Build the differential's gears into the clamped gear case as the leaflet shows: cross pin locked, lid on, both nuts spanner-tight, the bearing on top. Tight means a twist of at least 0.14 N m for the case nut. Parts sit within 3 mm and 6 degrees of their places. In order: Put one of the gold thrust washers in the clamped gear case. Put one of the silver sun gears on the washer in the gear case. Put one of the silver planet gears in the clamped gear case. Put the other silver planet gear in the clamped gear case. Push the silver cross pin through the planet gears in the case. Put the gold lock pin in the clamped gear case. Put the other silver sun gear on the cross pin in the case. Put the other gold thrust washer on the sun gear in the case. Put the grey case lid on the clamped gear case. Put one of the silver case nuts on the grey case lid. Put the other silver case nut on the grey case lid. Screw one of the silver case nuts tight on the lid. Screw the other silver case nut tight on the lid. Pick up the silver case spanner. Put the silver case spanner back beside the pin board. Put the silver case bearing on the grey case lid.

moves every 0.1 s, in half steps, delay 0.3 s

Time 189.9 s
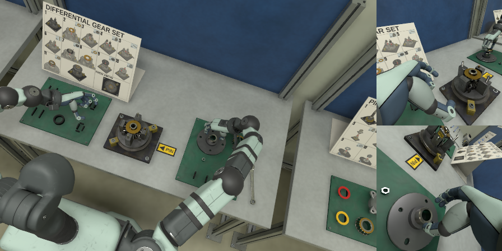C564 R561777375500600500411499546047t513509604i520570605m505570605r492534555e554709305 L439750379564568465451501413039t512496597i513425598m506464562r492466555e338711334

hold
L499500498
R499500496
R497510497
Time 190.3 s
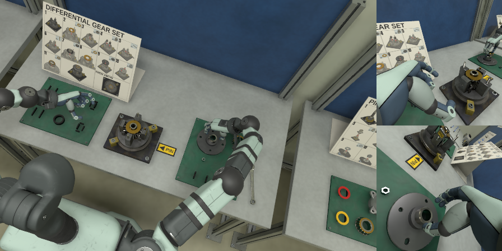C564 R561777375500600500411499546047t513509604i520570605m505570605r492534555e554709305 L439750380566566465453501412039t512496597i513425598m506464562r492466555e337713333

R497522497
R497526499
R499524498
R499522498
R499518496
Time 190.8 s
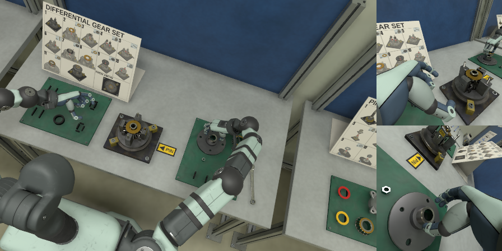C564 R560781375500600500411499546047t513509604i520570605m505570605r492534555e554711306 L438750380566567465453501412039t512496597i513425598m506464562r492466555e337713333

R499510496
hold
hold
hold
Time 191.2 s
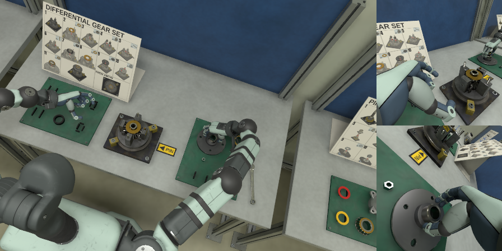C564 R560785375500600500411499546047t513509604i520570605m505570605r492534555e554713306 L438750380566567465453501412039t512496597i513425598m506464562r492466555e337713333

Rt500504500i500497500m500497500
Rt500506500i500495500m500495500
hold
Rt500505500i500495500m500495500
Rt500504500i500495500m500495500
Rt500499500i500495500m500495500
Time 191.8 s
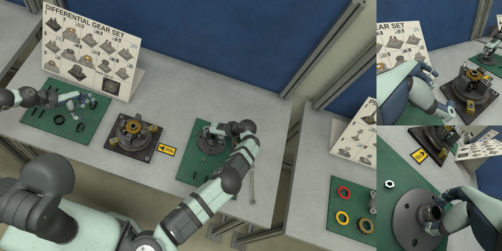C564 R560785375500600500411499546039t513514604i520566605m505566605r492534555e554713306 L438750380566567465453501412039t512496597i513425598m506464562r492466555e337713333

Ri500495500m500495500
Ri500495500m500495500
Ri500495500m500495500
Ri501500500m500495500
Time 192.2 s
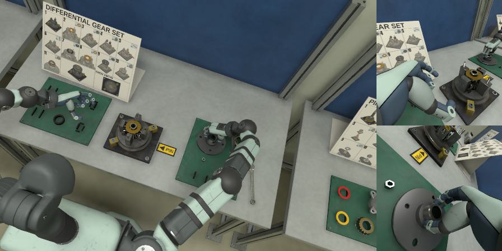C564 R561785375500600500411499546033t513514605i520560605m505560605r492534555e554713306 L438750380566567465453501412039t512496597i513425598m506464562r492466555e337713333

Rt500506499i500497499m500498499
Rt501517497i499492498m500494497r500500498
Rt501522495i498489497m500491496
Rr500500497
